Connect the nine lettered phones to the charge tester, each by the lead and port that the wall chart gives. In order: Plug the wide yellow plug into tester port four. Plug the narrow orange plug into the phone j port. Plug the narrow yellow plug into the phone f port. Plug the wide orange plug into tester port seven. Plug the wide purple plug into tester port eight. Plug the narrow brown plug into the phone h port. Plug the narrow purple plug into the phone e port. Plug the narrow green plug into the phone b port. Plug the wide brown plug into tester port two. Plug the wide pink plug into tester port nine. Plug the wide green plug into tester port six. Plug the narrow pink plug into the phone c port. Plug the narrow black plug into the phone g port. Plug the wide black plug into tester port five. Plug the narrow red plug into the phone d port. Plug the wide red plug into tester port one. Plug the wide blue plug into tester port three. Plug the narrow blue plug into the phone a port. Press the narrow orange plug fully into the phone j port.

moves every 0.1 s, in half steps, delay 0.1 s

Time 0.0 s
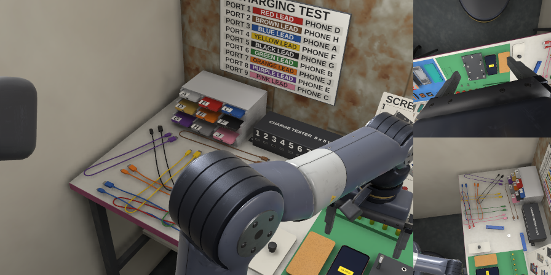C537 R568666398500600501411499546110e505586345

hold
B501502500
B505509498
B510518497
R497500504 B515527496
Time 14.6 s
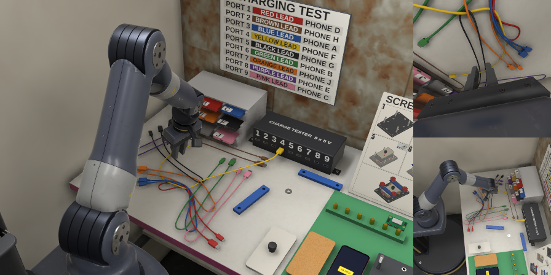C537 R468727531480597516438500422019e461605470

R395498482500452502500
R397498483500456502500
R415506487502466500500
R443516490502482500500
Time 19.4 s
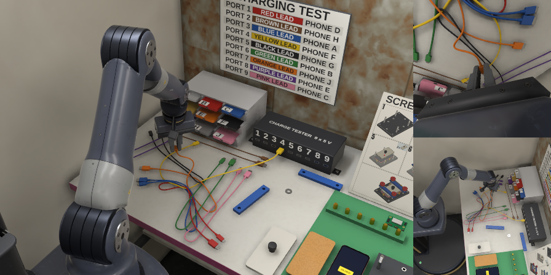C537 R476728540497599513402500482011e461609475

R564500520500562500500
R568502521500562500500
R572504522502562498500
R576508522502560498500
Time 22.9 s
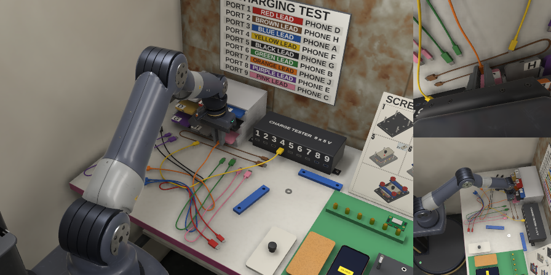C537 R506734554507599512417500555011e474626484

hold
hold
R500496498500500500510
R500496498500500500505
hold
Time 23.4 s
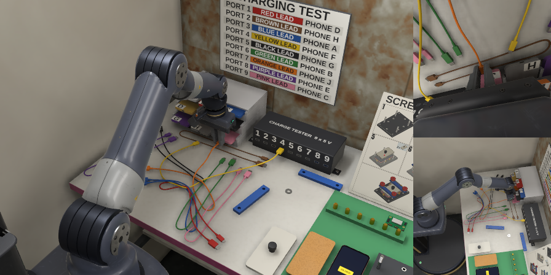C537 R506734554507599511417500555016e474626484

hold
R498488498
R496470497
R482464502502508498500
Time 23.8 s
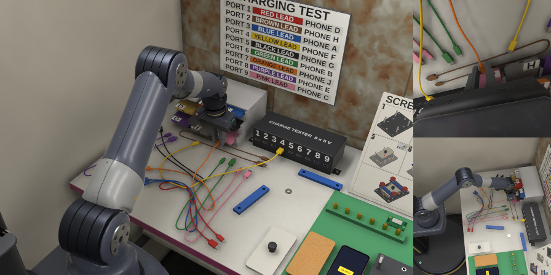C537 R506732554507599511417500555016e473624483

R461476509504524497500
R450490512507534495503
R454494512507536493500
R456492512507536491500
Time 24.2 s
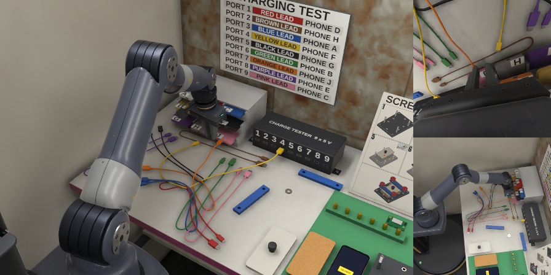C537 R497728556513598513429500570019e466620483

R454494510507536491500
R459500509507530493500
R467512508504518497500
R479516503502510498500
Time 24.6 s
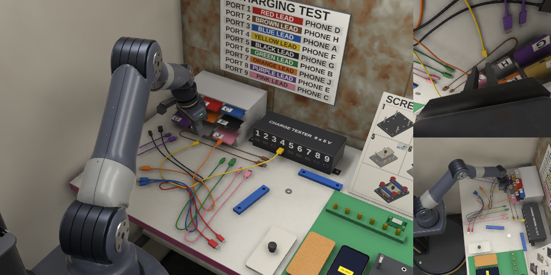C537 R488728559522597513447500585019e459620485

hold
R498500498
hold
hold
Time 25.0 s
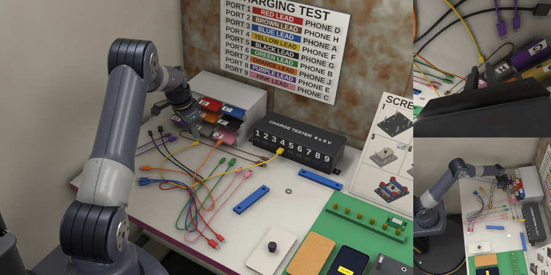C537 R486730560522597513450500586019e459621486

hold
R501514496509500505500
R499530496517500510500
R499532496517500510500
R498528498513500508500
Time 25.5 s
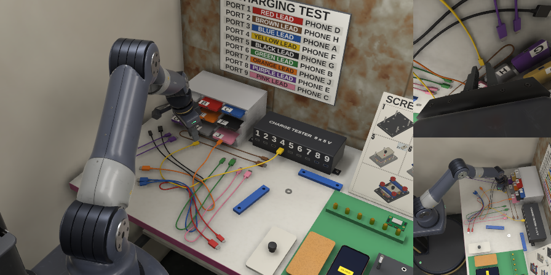C537 R486734559518596520450491586019e461621485

R498520500
R498514500
hold
R500500498
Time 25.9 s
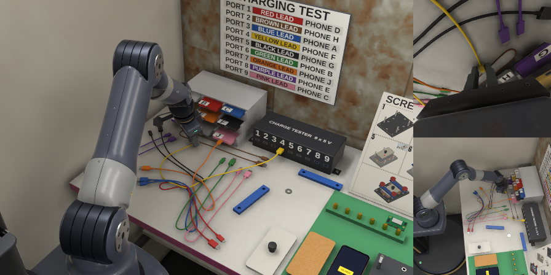C537 R485739560516596524451486586019e461623486

R500498498500500500481
hold
hold
hold
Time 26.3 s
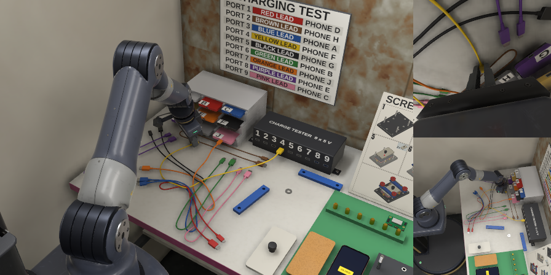C537 R485739560516596524451486586011e461623487

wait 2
R505482495
R511466493500498500500
R526460489498488498500
R540464487495478495500
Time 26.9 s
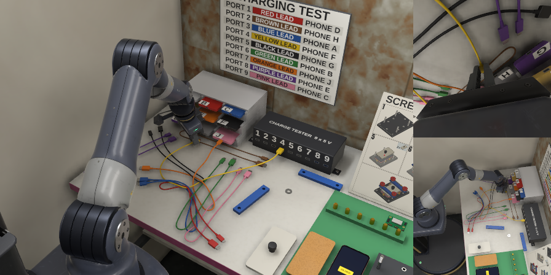C537 R487734559516596524449487585011e462619484

R542468487495474495500
R539470491493470495500
R536472491493470493500
R538470491495470493500
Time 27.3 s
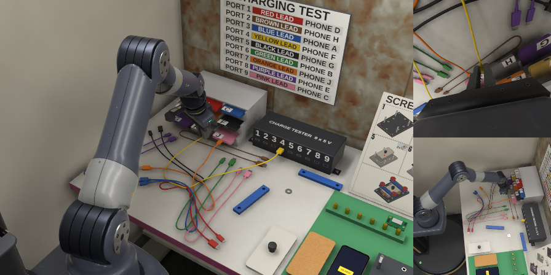C537 R496728557514596523432493573011e466617481

R540468489495470493500
R544472490495474493500
R537492497497482494500
R526512503
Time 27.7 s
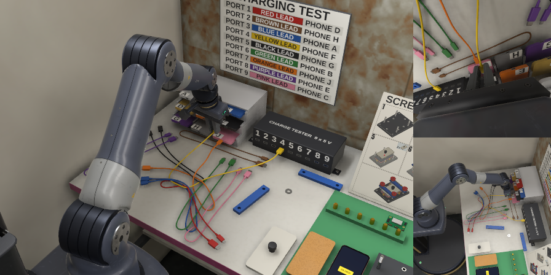C537 R505722555515596522418499557011e470616478

R514514504500498500500
hold
hold
hold
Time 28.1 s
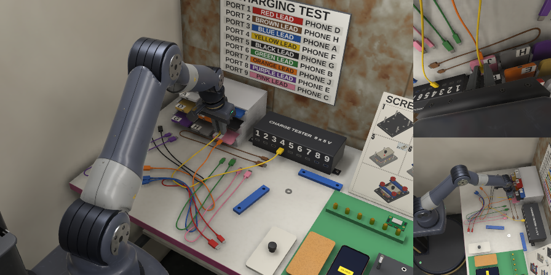C537 R508724556515596522417500555011e471618479

hold
R500500498
R502500502500498500500
R505500507
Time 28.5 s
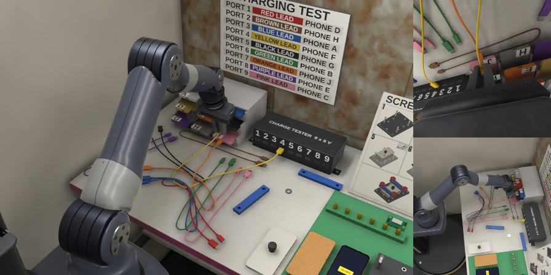C537 R508725557515596522416500555011e471619480

R507500507
R507498507
R505498507
R507498509502500498500
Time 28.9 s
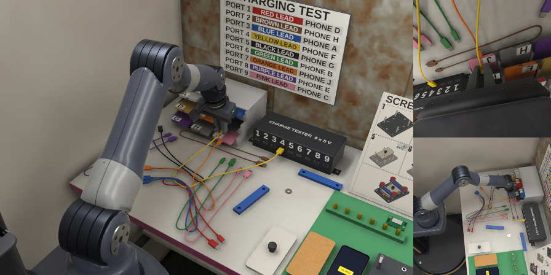C537 R509725558514597522416500555011e472620481

R508498513
R512498516
R514498520
R502500500500500500500
